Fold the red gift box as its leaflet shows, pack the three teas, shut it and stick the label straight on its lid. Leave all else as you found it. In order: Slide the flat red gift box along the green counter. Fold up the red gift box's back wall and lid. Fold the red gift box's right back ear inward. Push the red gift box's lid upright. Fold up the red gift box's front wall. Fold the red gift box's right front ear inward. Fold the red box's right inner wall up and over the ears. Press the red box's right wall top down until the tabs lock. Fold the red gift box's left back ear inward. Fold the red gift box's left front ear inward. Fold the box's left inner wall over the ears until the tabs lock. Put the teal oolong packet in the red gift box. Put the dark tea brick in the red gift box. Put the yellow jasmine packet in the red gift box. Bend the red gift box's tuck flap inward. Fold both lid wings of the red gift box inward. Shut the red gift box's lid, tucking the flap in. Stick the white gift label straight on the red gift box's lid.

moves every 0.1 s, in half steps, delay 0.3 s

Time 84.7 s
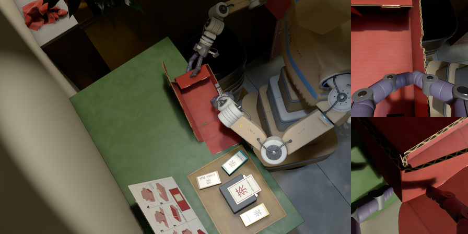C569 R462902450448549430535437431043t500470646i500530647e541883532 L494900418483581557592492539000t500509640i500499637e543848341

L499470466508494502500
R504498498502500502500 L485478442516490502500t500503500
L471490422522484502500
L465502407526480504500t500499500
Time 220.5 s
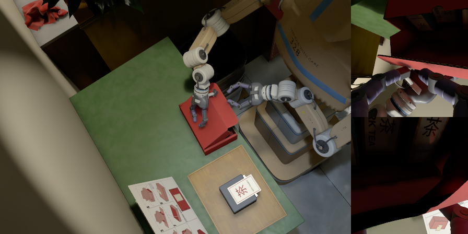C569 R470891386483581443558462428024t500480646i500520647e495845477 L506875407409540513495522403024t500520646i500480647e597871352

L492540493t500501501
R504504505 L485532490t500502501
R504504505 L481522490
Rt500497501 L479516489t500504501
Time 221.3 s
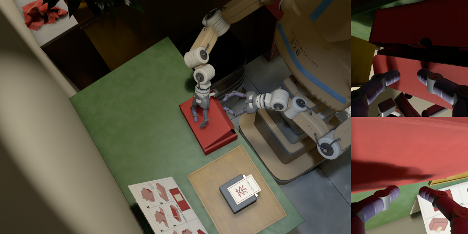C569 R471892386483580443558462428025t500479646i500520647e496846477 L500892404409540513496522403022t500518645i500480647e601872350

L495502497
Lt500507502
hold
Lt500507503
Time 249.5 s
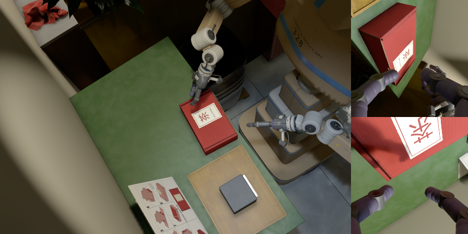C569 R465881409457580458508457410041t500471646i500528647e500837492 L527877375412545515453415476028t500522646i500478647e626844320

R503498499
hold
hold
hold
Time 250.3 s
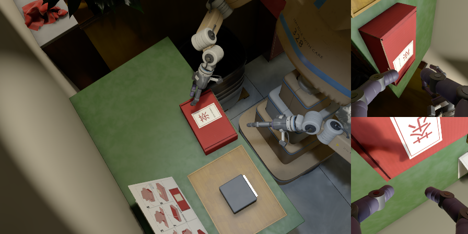C569 R465881409457580458508457410040t500471646i500528647e500837492 L527877374412545515453415476028t500522646i500478647e626844320

done
